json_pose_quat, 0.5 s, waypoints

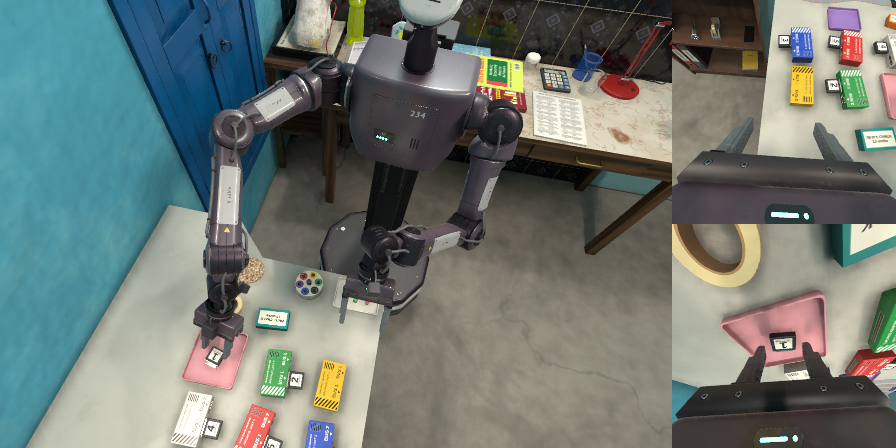R 732 -281 40, 49 -4 -87, 8 100 0, 52. L 575 51 137, 58 7 -81, 10 -99 -1, 86. Camera 875 63 1004, -52 -16 -84, -33 94 3
{"right": {"position": [0.732, -0.281, 0.040], "rotation": [0.256, 0.040, 0.966, -0.010], "gripper": 0.052}, "left": {"position": [0.575, 0.051, 0.137], "rotation": [0.020, -0.951, -0.048, -0.304], "gripper": 0.086}}

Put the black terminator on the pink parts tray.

{"right": {"position": [0.672, -0.275, 0.120], "rotation": [0.260, 0.046, 0.965, -0.013]}, "left": {"position": [0.575, 0.052, 0.137], "rotation": [0.020, -0.951, -0.048, -0.306]}}
